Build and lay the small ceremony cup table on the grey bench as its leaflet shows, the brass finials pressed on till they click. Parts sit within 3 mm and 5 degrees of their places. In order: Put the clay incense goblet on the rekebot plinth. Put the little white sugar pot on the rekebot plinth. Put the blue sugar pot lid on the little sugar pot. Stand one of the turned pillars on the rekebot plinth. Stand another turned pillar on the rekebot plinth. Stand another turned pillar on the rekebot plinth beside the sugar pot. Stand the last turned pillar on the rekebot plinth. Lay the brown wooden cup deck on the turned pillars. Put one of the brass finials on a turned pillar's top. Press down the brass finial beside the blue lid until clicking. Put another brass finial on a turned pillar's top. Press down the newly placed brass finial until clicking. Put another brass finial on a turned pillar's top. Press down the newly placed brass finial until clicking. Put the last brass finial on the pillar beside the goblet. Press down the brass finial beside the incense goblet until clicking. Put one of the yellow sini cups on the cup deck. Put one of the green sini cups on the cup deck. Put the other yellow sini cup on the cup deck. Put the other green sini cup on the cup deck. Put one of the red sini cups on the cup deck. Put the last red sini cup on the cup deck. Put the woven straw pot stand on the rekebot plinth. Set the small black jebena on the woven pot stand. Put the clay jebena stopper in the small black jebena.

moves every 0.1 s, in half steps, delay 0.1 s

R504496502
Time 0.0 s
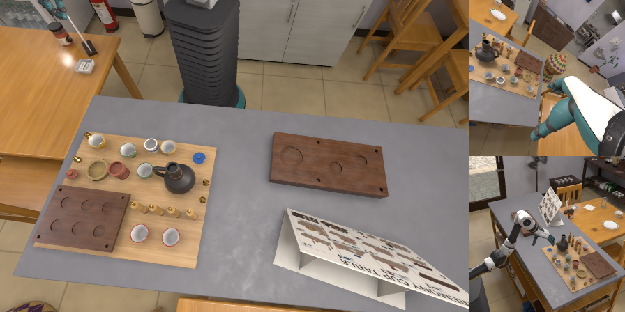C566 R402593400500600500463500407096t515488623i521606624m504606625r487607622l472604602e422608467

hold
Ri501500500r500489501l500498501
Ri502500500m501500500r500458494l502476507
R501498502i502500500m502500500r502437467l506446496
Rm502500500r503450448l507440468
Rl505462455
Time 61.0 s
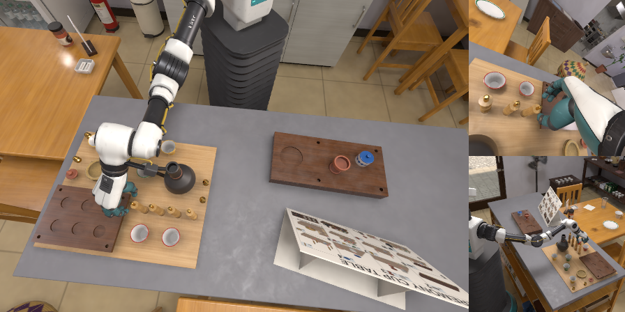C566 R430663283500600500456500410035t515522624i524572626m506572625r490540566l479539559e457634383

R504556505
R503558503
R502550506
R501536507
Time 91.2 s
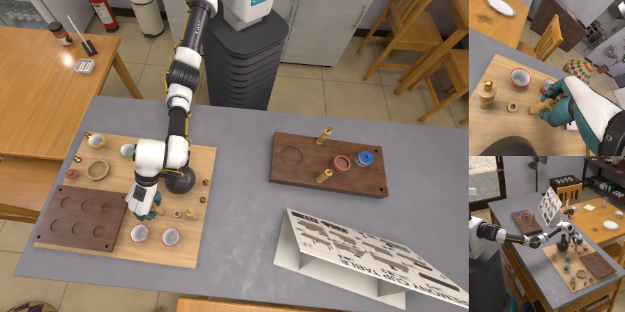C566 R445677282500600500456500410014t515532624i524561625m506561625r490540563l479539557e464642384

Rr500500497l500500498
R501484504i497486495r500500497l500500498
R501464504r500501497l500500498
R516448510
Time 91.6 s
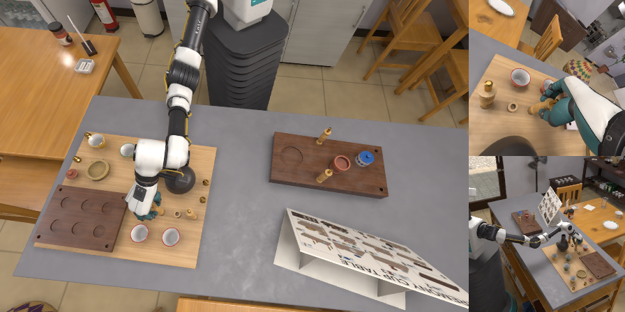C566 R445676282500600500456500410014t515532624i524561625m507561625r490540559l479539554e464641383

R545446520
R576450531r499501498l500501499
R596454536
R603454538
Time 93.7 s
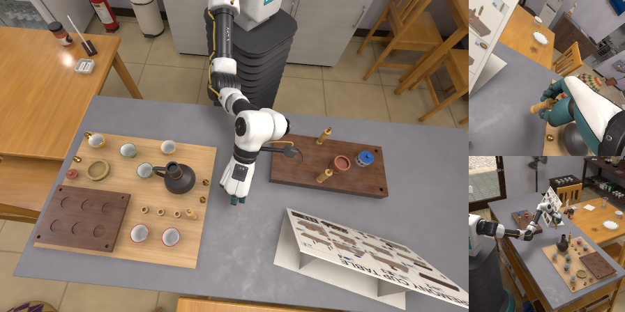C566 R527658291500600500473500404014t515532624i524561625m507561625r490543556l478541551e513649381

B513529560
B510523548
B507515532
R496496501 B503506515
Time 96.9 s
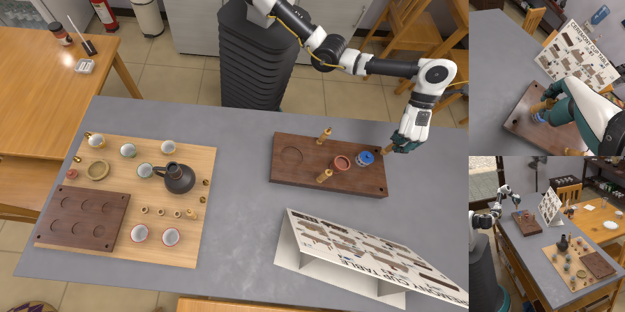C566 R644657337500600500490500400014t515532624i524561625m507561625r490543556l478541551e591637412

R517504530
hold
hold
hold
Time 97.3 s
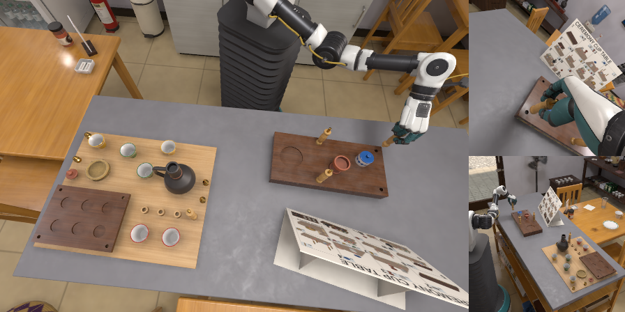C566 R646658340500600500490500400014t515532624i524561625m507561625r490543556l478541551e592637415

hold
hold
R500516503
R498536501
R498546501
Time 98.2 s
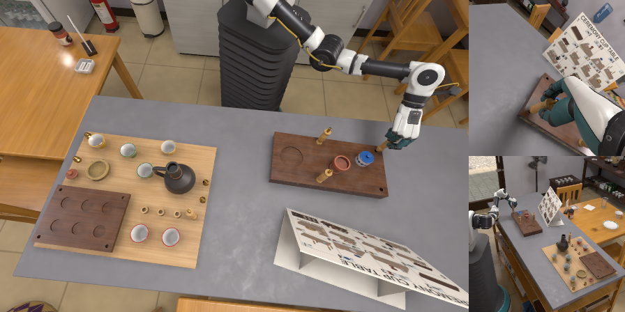C566 R646668340500600500490500400014t515532624i524561625m507561625r490543556l478541551e590641416

hold
hold
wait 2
R500500503
R500506503
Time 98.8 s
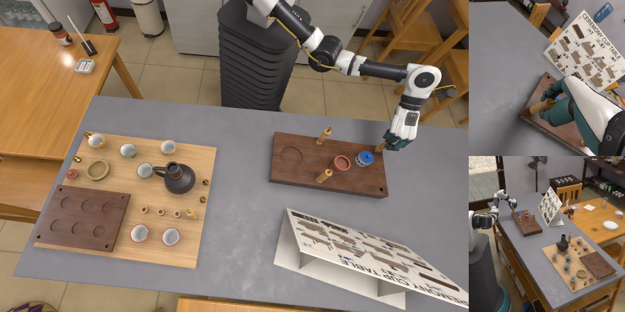C566 R646669340500600500490500400014t515532624i524561625m506561625r490543556l478541551e590642416

R498510504
R498508504
R498504504
hold
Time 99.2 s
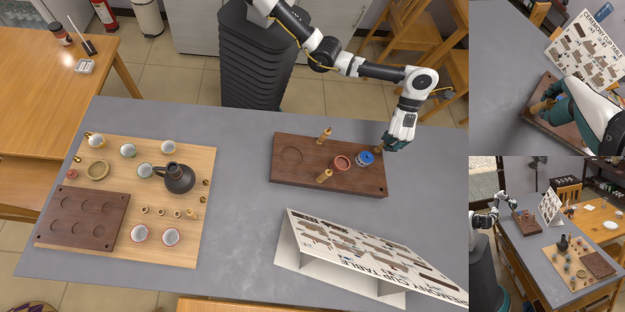C566 R646671340500600500490500400014t515532624i524561625m506561625r490543556l478541551e589643416

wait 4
R500498503
hold
hold
R500498503t501514496i499492498m500494498
Rt501500500i500499500m500499500
Rt500498500i500502500m500502500
Rt500496500i500504500m500504500
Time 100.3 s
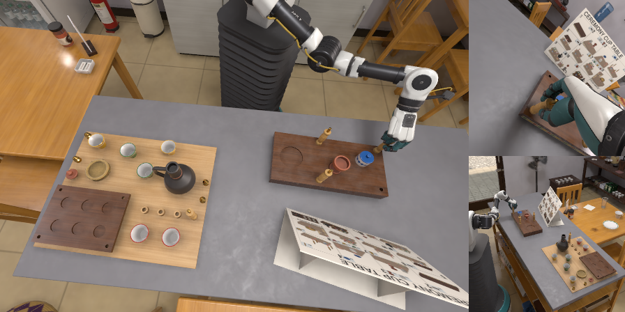C566 R646672340500600500490500400016t516530624i524561626m507562625r490543556l478541551e589643416

Rt500491500i500510500m500510500r500499502l500499501
Rt500491500i499510500m500510500r500497503l501497503
Rt500495500i499506500m500506500r500498506l501498505
Rm500501500r500499504
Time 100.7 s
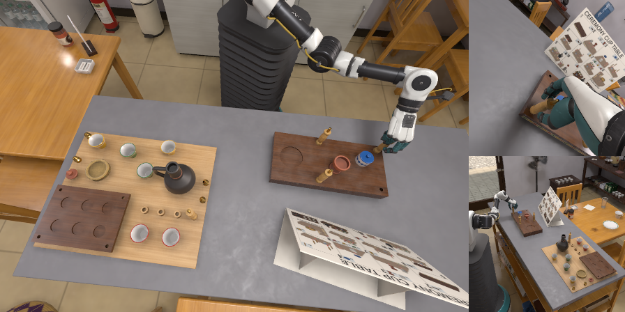C566 R646672340500600500490500400035t515522624i524571626m507572625r490540559l478539553e589643416

Rr500500503
Rr500500502l500500502
R500486503r500500502
R500466503r500500502l500500502
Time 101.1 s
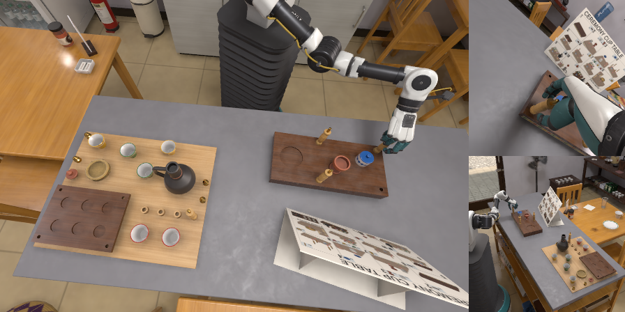C566 R646671340500600500490500400035t515522624i523572626m507572625r490540564l478539558e589643416

R500444503r500500502
R500432503r500500502l501500502
R487436497500502500500
R466446486500504500500
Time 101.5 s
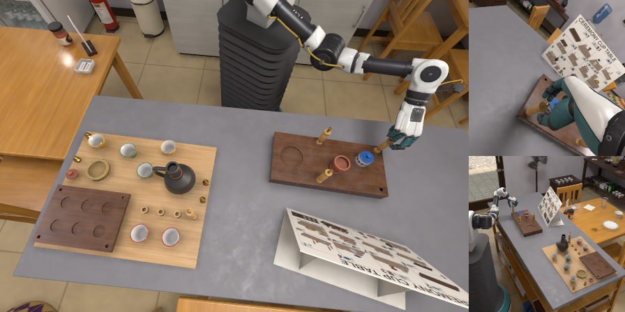C566 R645659339500600500490500401035t515522624i523572626m507572625r490540566l479539560e591639415

R439458472500506500500
R415470461500506500500
R401478454500508500500
R397480452500508500500
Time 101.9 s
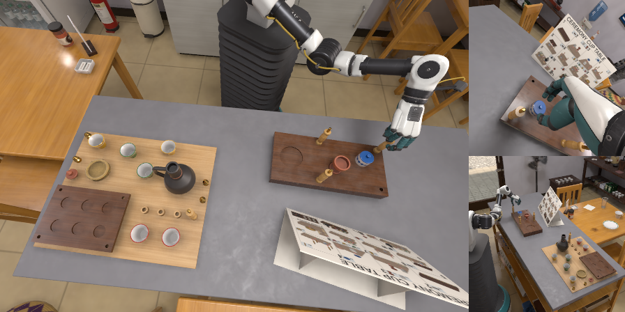C566 R631655332500600500486500401035t515522624i523572626m507572625r490540566l479539560e585643409

R399480451500510500500
R400482452500510500500
R397484452498510501500
R397490452498508501500
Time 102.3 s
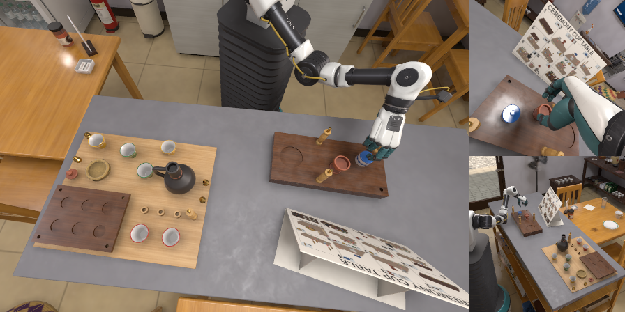C566 R611652322501600500480500402035t515522624i523572626m507572625r490540566l479539560e574646400

R396494450500508500500
R397498452500508500500
R397500452500508500500
R398504454501508502500
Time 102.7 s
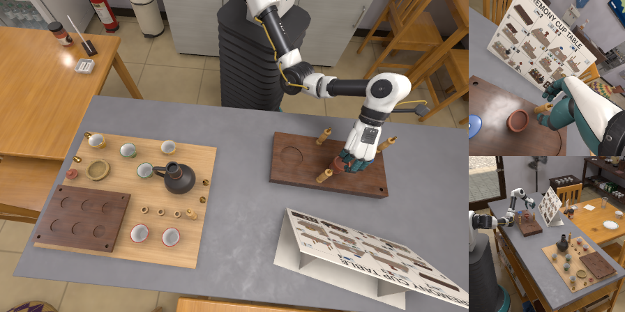C566 R591652312501600500474500403035t515522624i523572626m507572625r490540566l479539560e560649391

R397508452500510500500
R397510452498510501500
R400512452498508501500
R404512454500508500500
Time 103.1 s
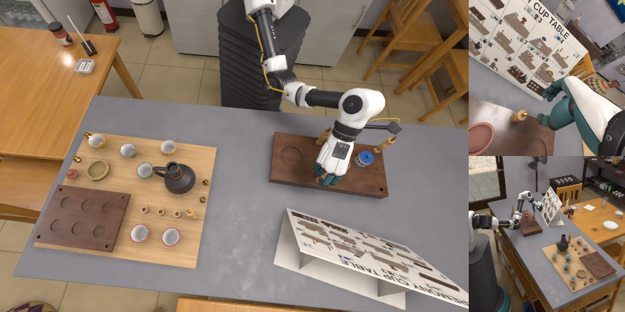C566 R569655301500600500468500405035t515522624i523572626m507572625r490540566l479539560e543649384

R417510461500508500500
R435506470
R461502483
R481498495
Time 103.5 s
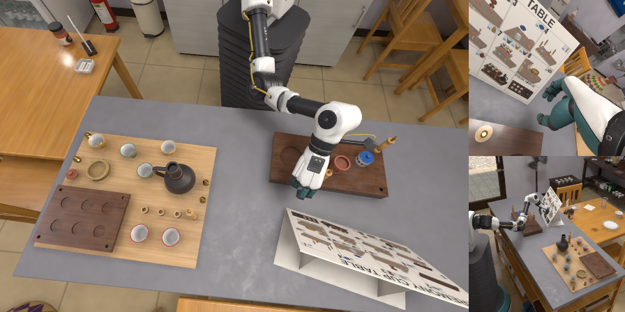C566 R558657295500600500465500406035t515522624i523572626m507572625r490540566l479539560e533647381

hold
hold
R500496503500502500500
hold
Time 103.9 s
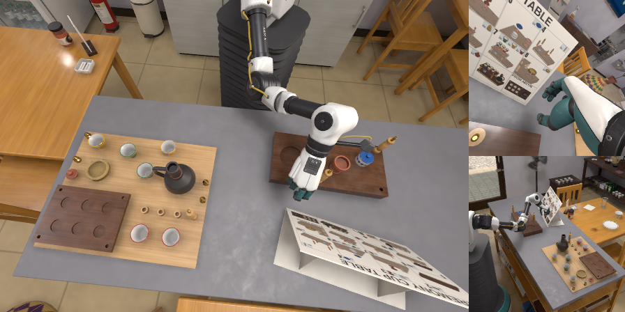C566 R557657295500600500465500406035t515522624i523572626m507572625r490540566l479539560e532647381

hold
B501500499
B505500491
B514501476
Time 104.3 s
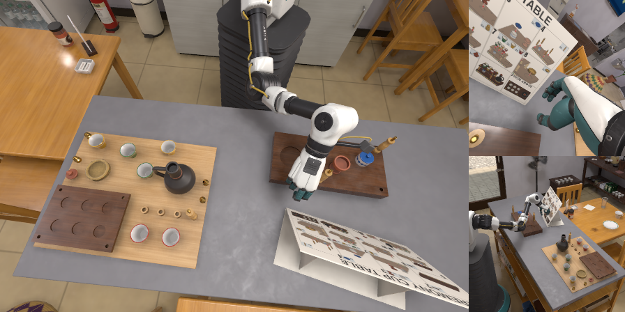C566 R556657295500600500464500407035t515522624i523572626m507572625r490540566l479539560e532647380

B524501459
B533501445
B538501436
B540501432
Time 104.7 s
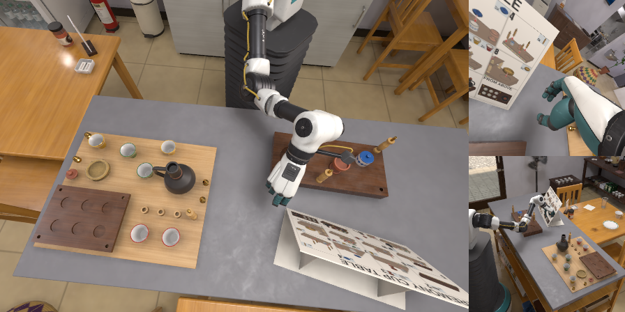C566 R534657287500600500448500414035t515522624i523572626m507572625r490540566l479539560e526647377

B539501433
B535501439
B528501452
B519501467
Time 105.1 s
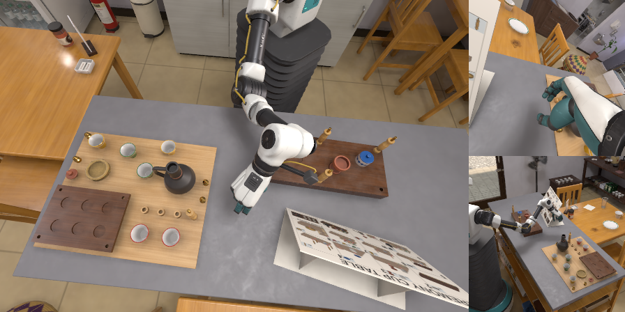C566 R514657284500600501436500423035t515522624i523572626m507572625r490540566l479539560e518647374

B508501485
hold
hold
hold
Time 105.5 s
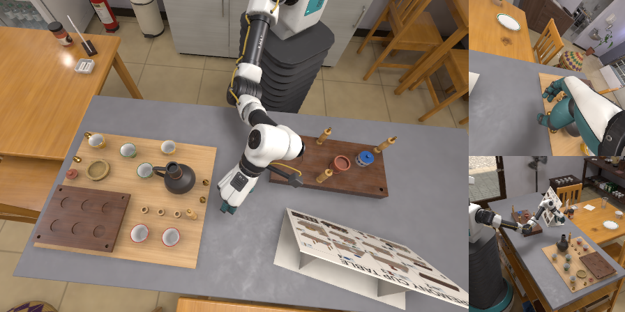C566 R510657285500600500434500425035t515522624i523572626m507572625r490540566l479539560e516647374

hold
hold
hold
hold
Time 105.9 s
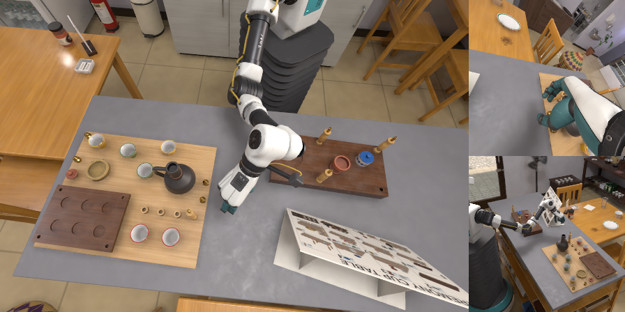C566 R510657284500600501434500425035t515522624i523572626m507572625r490540566l479539560e517647373

hold
hold
hold
R482496499
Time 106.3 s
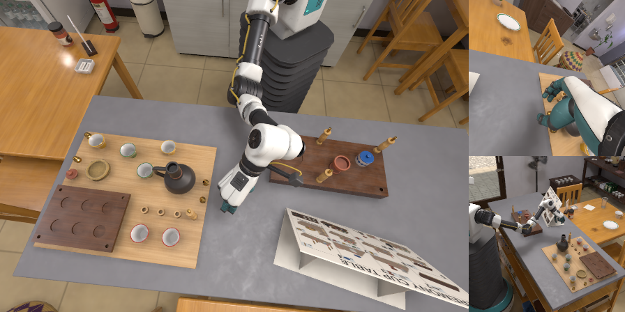C566 R510657284500600500434500425035t515522624i523572626m507572625r490540566l479539560e517647373

R458496495500502500500
R428496491500506500500
R412498489500506500500
R400498488498506501500
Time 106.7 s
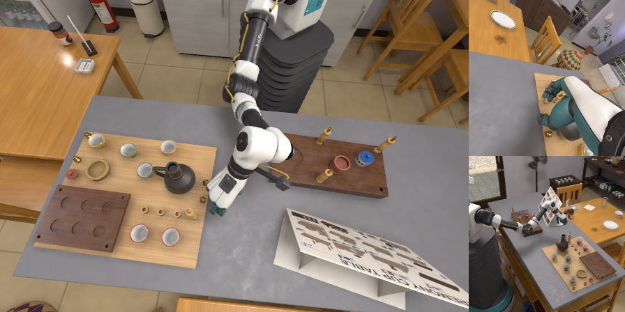C566 R498657282500600501432501427035t515522624i523572626m507572625r490540566l479539560e510643373

R396500486498506501500
R399504486497506500500
R409506489497506500500
R435514493
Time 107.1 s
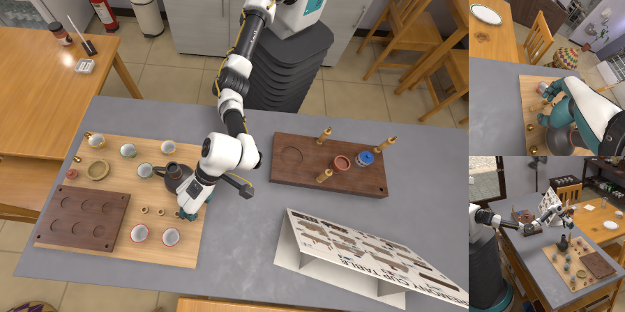C566 R479659279500600500429500429035t515522624i523572626m507572625r490540566l479539560e504637373

R465518498
R488514502
R498506504
R501498504500502500500
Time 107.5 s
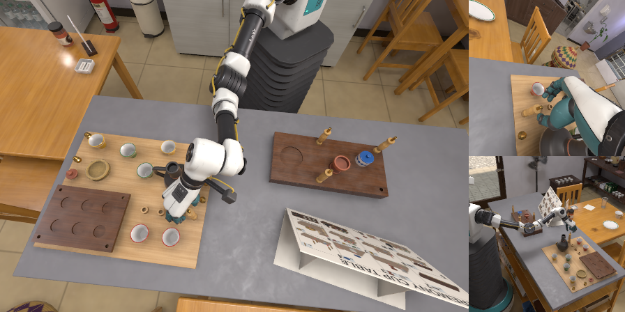C566 R474662278500600500429500430035t515522624i523572626m507572625r490540566l479539560e503637373

hold
hold
hold
R501516504
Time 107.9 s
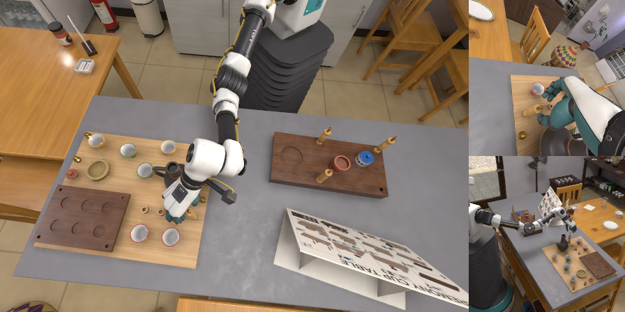C566 R474662278500600500428500430035t515522624i523572626m507572625r490540566l479539560e503636373

R501538504
R501556504
R499558506
R501550504
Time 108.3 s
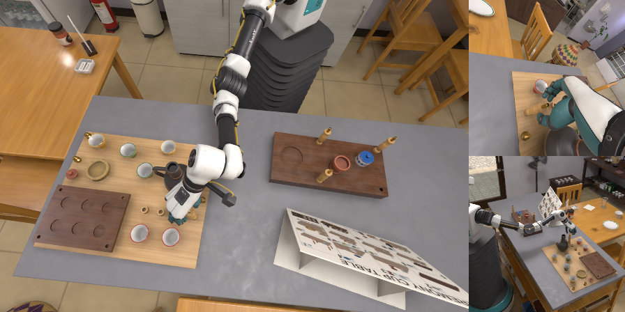C566 R474672278500600500428500430035t515522624i523572626m507572625r490540566l479539560e503640374

R501538504
R501518504
hold
R501496504
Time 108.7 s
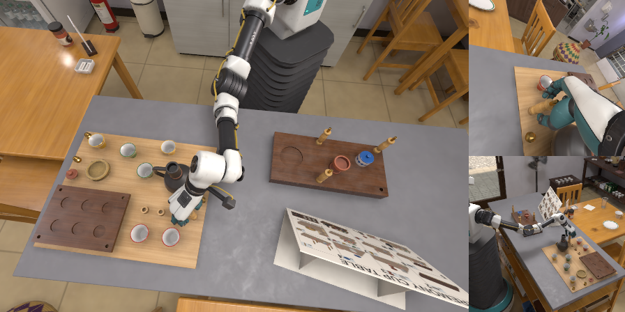C566 R474677278500600500428500430035t515522624i523572626m507572625r490540566l479539560e504642375

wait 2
Rt500505500i500495500m500495500
hold
Rt500505500i500494500m500495500
Rt500504500i500494500m500495500
